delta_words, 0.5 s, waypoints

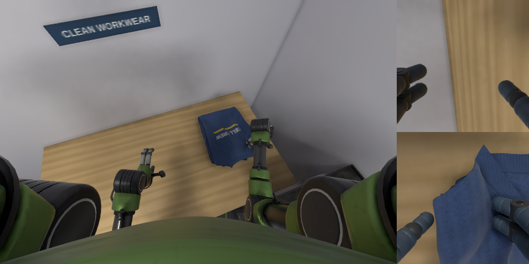R 330 834 367, -7 100 -3, -94 -7 -34, 64, tips 0 -41 146, 12 40 147, -12 40 147. L -218 698 225, -3 61 79, 2 79 -61, 79, tips 0 49 146, 12 -47 146, -12 -47 147. Base. Head 0 62. Camera 920, 0 88 47, 100 0 0

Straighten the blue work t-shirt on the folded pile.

R right 3 up 3 away 1 tipright 1 open 9t500496500i500505500m500505500 L right 0 open 1t500500500i500500500m500500500 B500500500 E500500
